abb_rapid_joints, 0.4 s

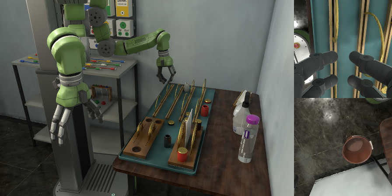R joints 70 -32 86 61 116 153 -16, 202 -536 275, 0 0 -100, 48 88 0, 126, tips 18 -74 147, 18 74 147, -18 74 147, -18 -74 147. L joints 8 -18 20 105 142 122 -59, 407 228 126, 15 -4 -99, 97 -17 16, 14, tips 19 15 147, 18 -15 146, -18 -15 146, -18 15 146. Torso joints 775. Base. Camera 511 -1138 698, -14 88 -45, 99 16 -1
T_ROB_R: MoveAbsJ [70.3,-32.2,85.6,60.9,116.0,152.7,-15.6], vmax, fine, tool0;
T_ROB_R: g_MoveTo 126.1;
T_ROB_R: Set_thumb [18.4,-73.8,146.7];
T_ROB_R: Set_index [18.4,73.7,146.7];
T_ROB_R: Set_middle [-18.4,73.7,146.7];
T_ROB_R: Set_ring [-18.4,-73.7,146.7];
T_ROB_L: MoveAbsJ [8.4,-18.0,19.6,105.2,142.0,121.8,-59.3], vmax, fine, tool0;
T_ROB_L: g_MoveTo 14.0;
T_ROB_L: Set_thumb [18.9,15.2,146.9];
T_ROB_L: Set_index [18.4,-14.7,146.5];
T_ROB_L: Set_middle [-18.4,-14.5,146.3];
T_ROB_L: Set_ring [-18.4,14.6,146.4];
Set_torso [775.5];
Set_base [0.0,0.0,0.0];

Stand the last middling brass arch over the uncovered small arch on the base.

T_ROB_R: Set_index [18.4,73.6,146.7];
T_ROB_R: Set_middle [-18.4,73.6,146.7];
T_ROB_L: MoveAbsJ [18.7,-14.3,17.4,99.2,145.7,115.9,-66.7], vmax, fine, tool0;
T_ROB_L: g_MoveTo 14.2;
T_ROB_L: Set_thumb [18.9,15.5,146.8];
T_ROB_L: Set_index [18.4,-15.2,146.9];
T_ROB_L: Set_middle [-18.4,-15.0,146.4];
T_ROB_L: Set_ring [-18.4,15.2,146.7];
Set_base [0.0,0.1,0.0];
